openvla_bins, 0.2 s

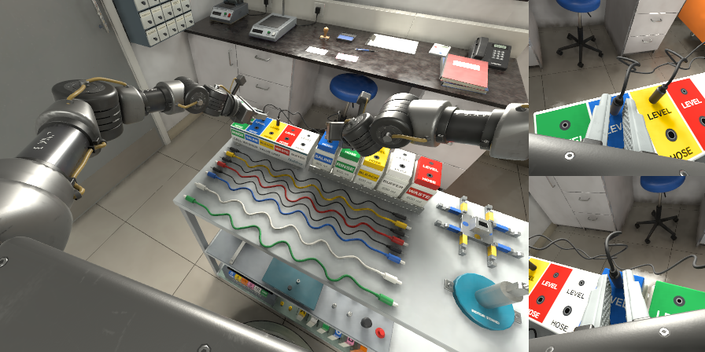R 224 -146 720, 1 -27 96, 100 1 0, 16. L -11 -219 837, 69 1 73, 55 65 -52, 16. Base. Camera 615, 0 -63 -78

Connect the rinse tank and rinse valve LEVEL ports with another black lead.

129 136 115 125 126 125 36 118 132 120 126 127 135 59 128 128 128
